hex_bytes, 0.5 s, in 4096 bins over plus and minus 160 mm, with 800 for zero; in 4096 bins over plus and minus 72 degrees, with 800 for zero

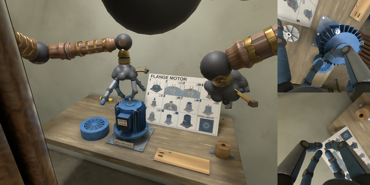R 358 281 629, 53 57 62, -84 27 47, 19, tips 0 -19 179, 19 0 178, 0 19 178, -20 0 178. L -77 375 807, -1 99 -10, 74 -6 -67, 14, tips 0 17 162, 146 0 157, 0 -17 163, -146 0 157. Base. Camera 569, -1 39 92, 100 2 0

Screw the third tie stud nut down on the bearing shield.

800800800800800800E6E800800800800800800800800800800800800800800800800800800FEC8007A380280080080080084A7FA800800800800800800
